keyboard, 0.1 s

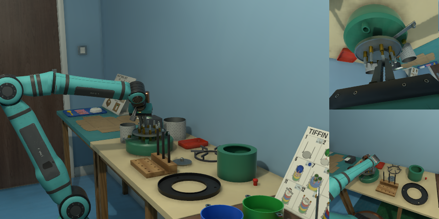R -114 448 1930, 9 76 64, -99 0 14, 7. Camera 614, 0 20 98, 100 2 0

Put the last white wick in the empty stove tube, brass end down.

> f2 x7
